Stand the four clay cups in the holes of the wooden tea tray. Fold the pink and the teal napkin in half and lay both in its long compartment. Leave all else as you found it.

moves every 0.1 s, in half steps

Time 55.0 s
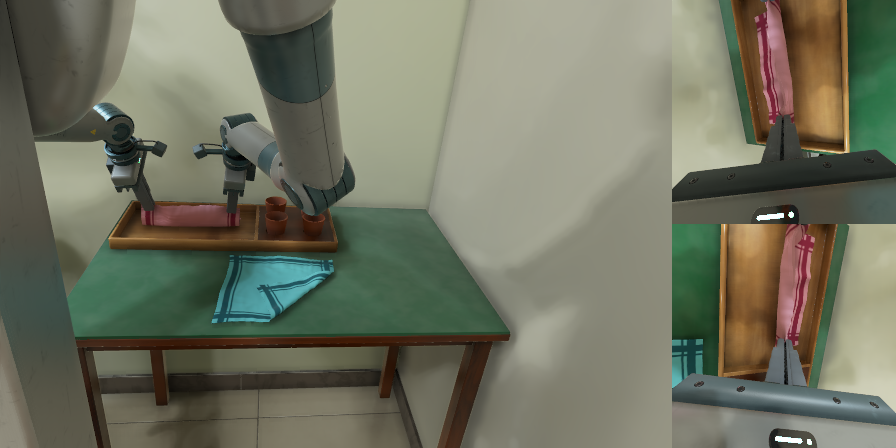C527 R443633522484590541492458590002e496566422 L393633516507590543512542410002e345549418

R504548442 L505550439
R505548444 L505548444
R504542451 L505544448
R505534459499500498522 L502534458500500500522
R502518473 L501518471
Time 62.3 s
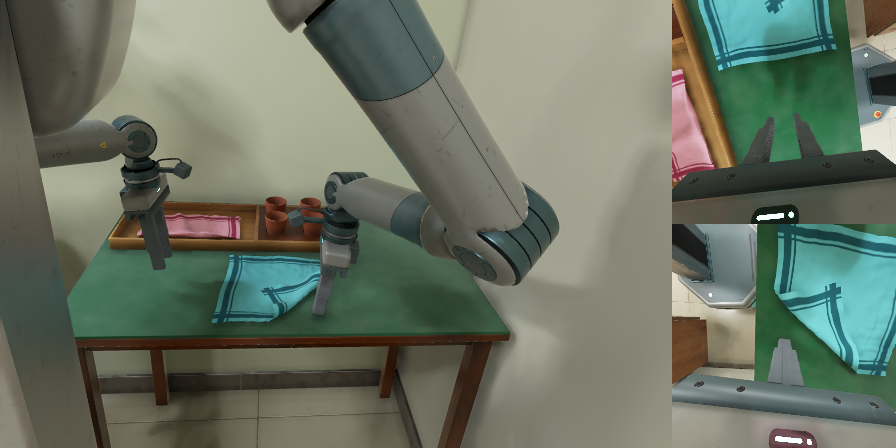C527 R502644439487599500497500600006e550557366 L421634458512599500503500400036e346561405

R503434518500500500513 L575498499e572498512
R506442547 L582498501e578494516
R508458572500500500529 L585498502e580490515
R510478587 L585498502e581490514
R510486587499500498505 L587498501499500498500e583486513
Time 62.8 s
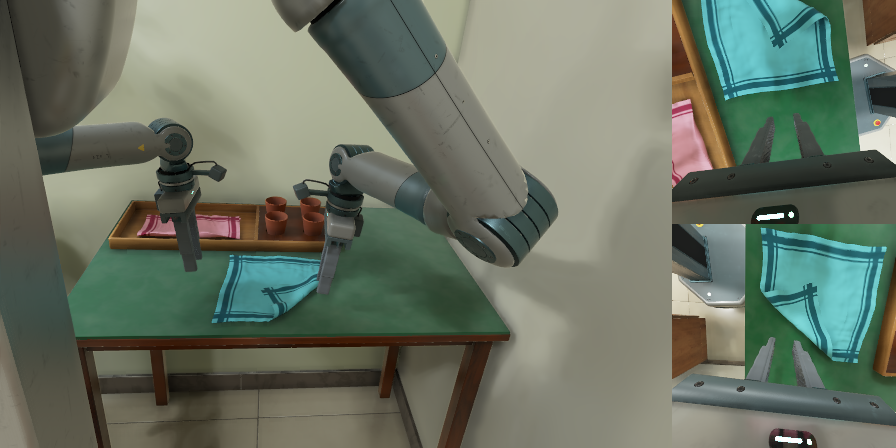C527 R504635450487599500497500600033e551555375 L437634459512599500503500400036e361560407

R508492572 L586496499e582480516
R506494552 L585496497e575468525
R501496528 L575496497e568468524
R500496511 L560496499
R499496503 L537496500
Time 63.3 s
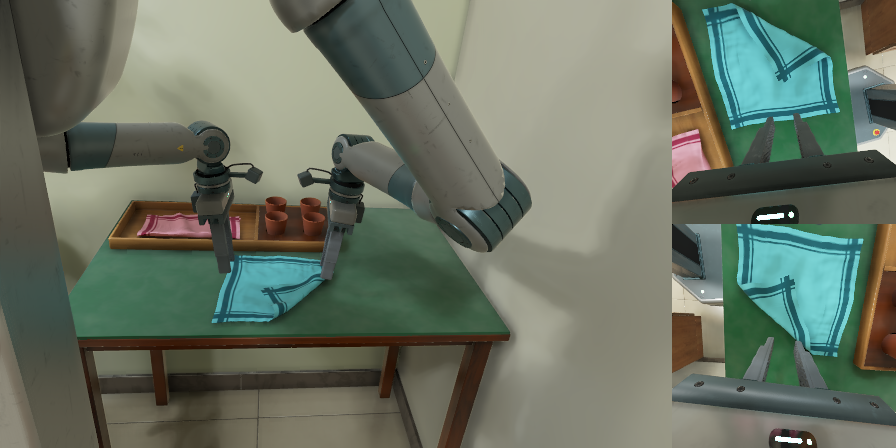C527 R505634460488599500497500600038e548556383 L454634459513599500503499400036e376555411

L518498497
hold
hold
hold
R488500496500500500496 L481498497
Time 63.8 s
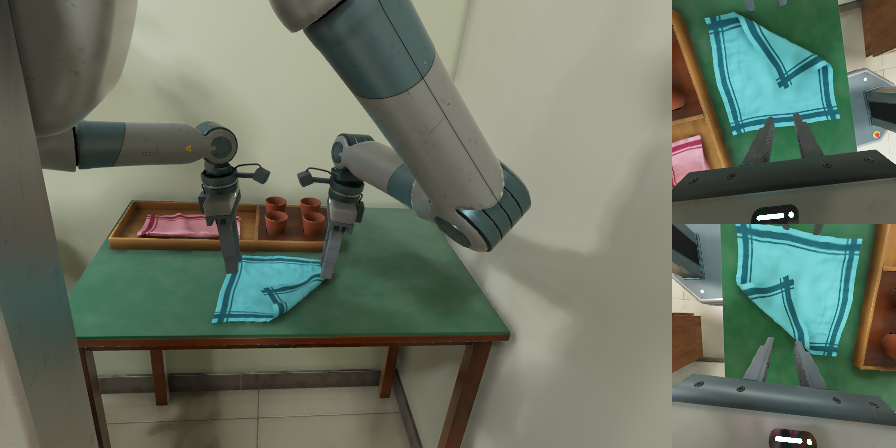C527 R505634460488599500497500600038e548556384 L456634459513599500503499400036e378555411

R474504494500500500486 L464498497
R450508488 L433498495
R432510487500498500489 L410498496
R418512484 L390498495
R413514484501498502494 L383498494
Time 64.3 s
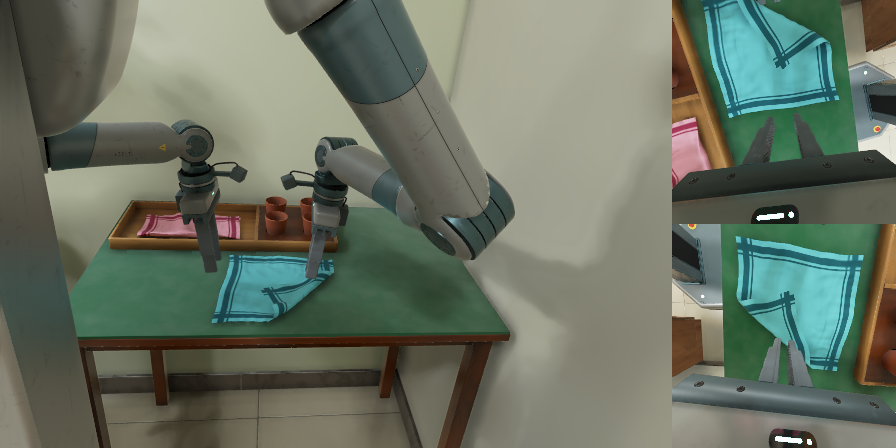C527 R495636459488599499497500600013e543560384 L443634459513599500503500400036e364557411

R413514482 L385498493e397514482
R419514481500500500495 L391498493500500500500
R433510484 L411498493
R448508489 L431496496
L460498497
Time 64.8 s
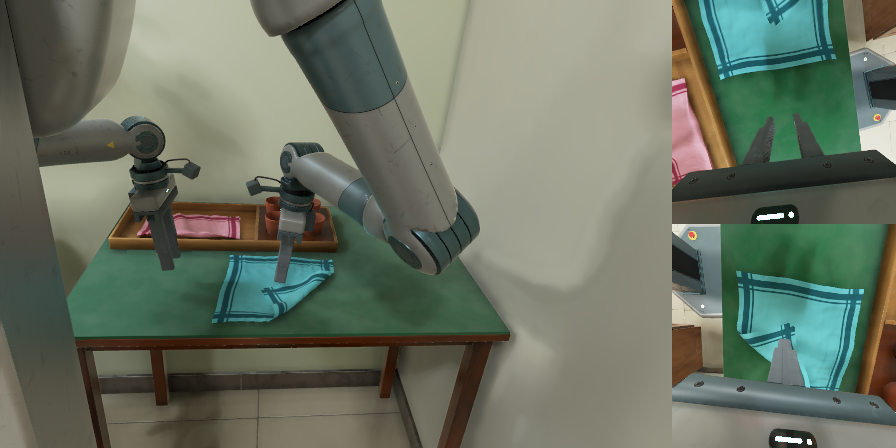C527 R480639456487599499496500600000e534566384 L423634458513599500503500400036e346559407

R485502495
hold
hold
hold
hold
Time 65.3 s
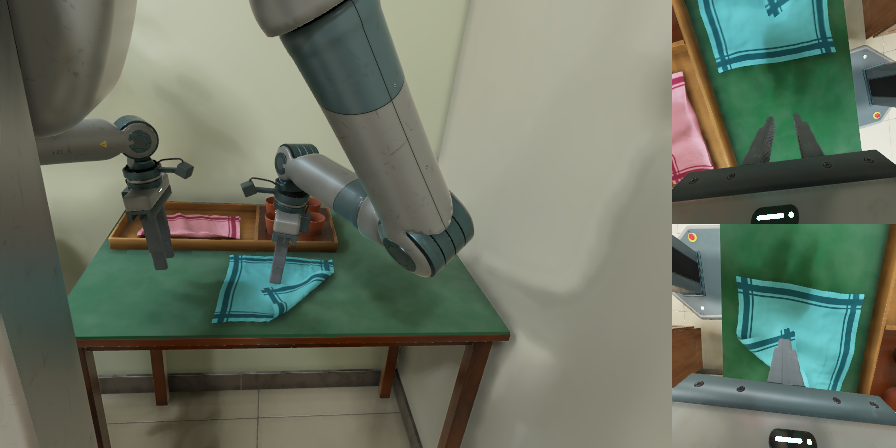C527 R478639456487599499497500600000e533567385 L421634458513599500503500400036e344559407

R497504499
R497518499
R497532499
R497538497
R497534497
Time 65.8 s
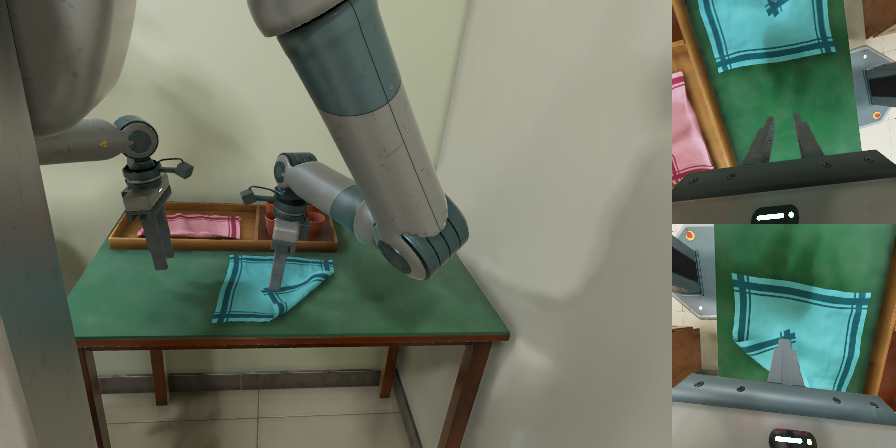C527 R478645456487599499497500600000e531568384 L421634458513599500503500400036e344559407

R497522497
hold
R499504498
R499502498
R497502499
hold
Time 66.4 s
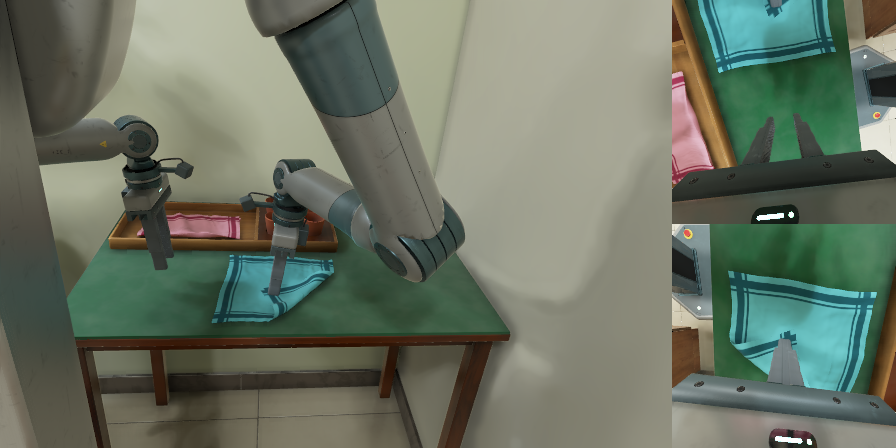C527 R478647456487599499496500600000e530569384 L421634458513599500503500400036e344559407

hold
R500502496
R511502489 L497498499
R523502482
R534502473
R543504467
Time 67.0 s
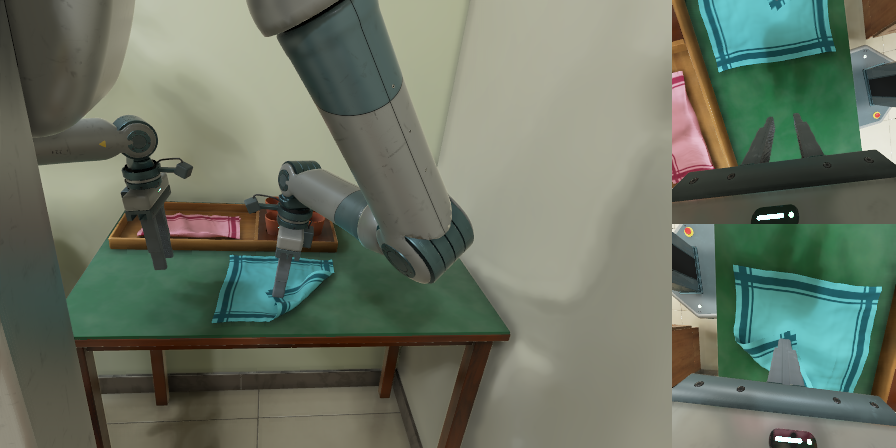C527 R481647453487599500496500600000e532568382 L420634458513599500503500400036e344559407

R546506464500500500500
R548506463
R548506463
R548508463
R549508462
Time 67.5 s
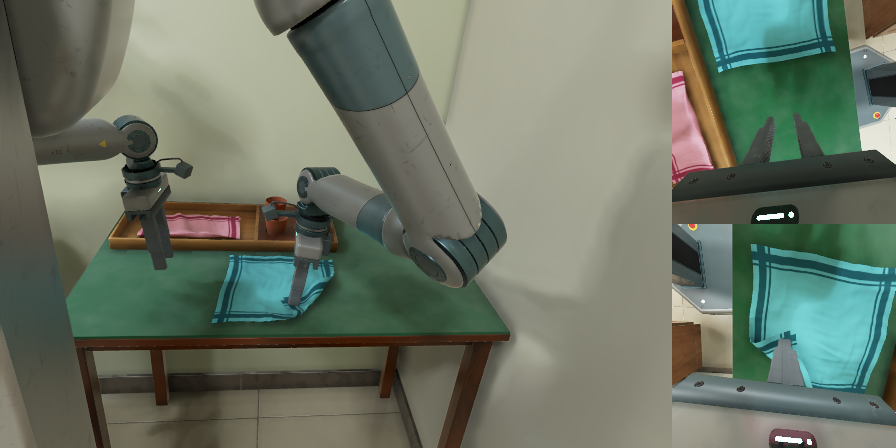C527 R490647447487599500496499600000e540564375 L420634458513599500503500400036e344559407

R551508460
R551508462
R551508460
R546508464
R542508465
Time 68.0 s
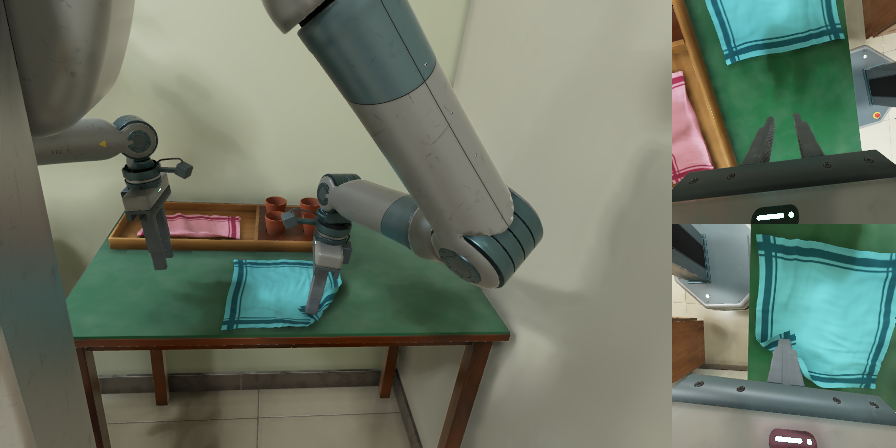C527 R499647441487599500496499600000e547560368 L420634458513599500503500400036e344559407

R529508475
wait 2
R505508491
R505508491
hold
R505500491 L507498497
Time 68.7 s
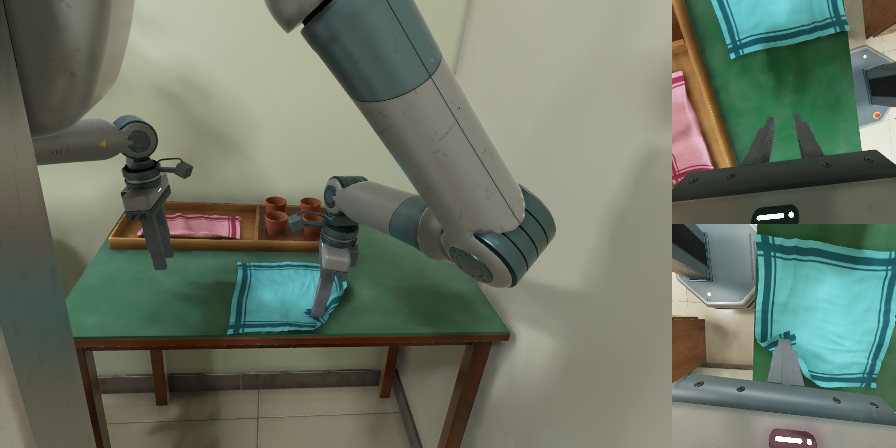C527 R502647439487599500496499600000e549558366 L420634458513599500503500400036e344559407

R503486492 L522498495500498500500
R506464498499500498510 L546498492501496502500
R508438510500498500507 L571498488
R521434530499496498509 L589498485501494502500
R537448554498492496500 L602498484501494502500
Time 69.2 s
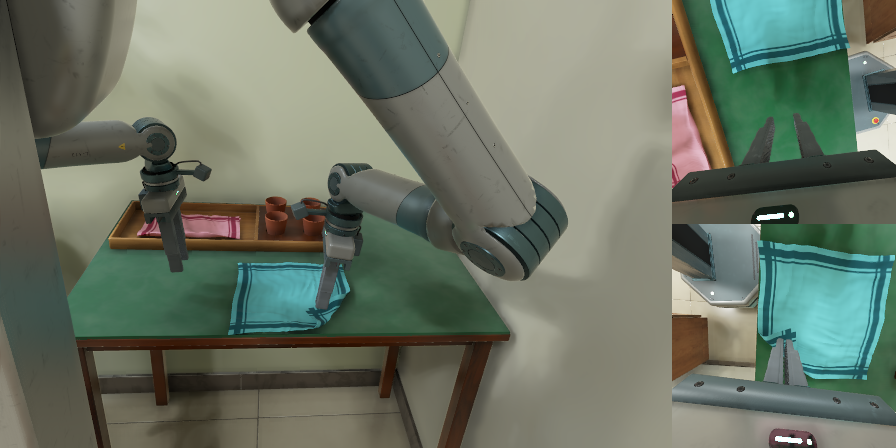C527 R504640440487599500496500600004e552555367 L431634457512599500505500400036e353559408

R549468573500492496529 L609498486501494502500e607498502
R557482580500490494500 L613498486502494504500
R547488567 L594496487501494502500e591486506
R529492540 L558496489e550476521
Le511468532
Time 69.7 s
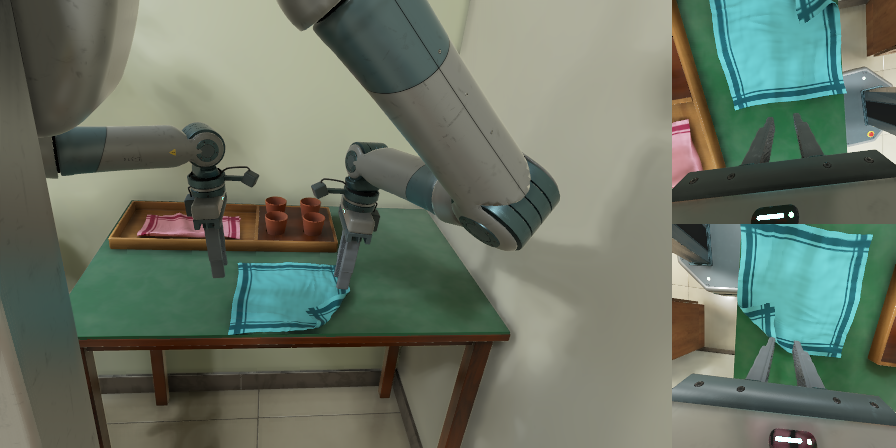C527 R514636454490600498490501600033e553552379 L451634454510599501509500400036e371558410

Le493462542
L498498496e490458543
R502498506500498500505 L516498496e509456542
R511498515 L546498492500498500500e546464529
R514498518499498498500 L567498490501496502500
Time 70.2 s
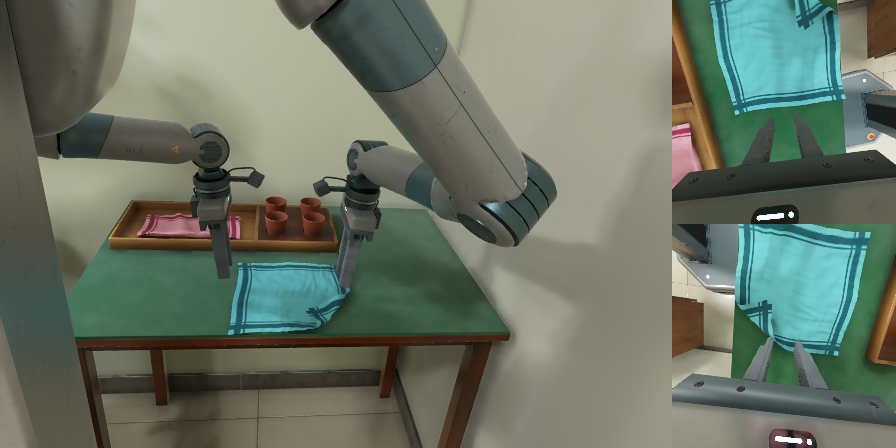C527 R514636456491600498489501599038e553552380 L454634454510599501510500400036e372550418

L565498489
R504496505 L546496492
L522496495500498500500
L507496497
L499498498
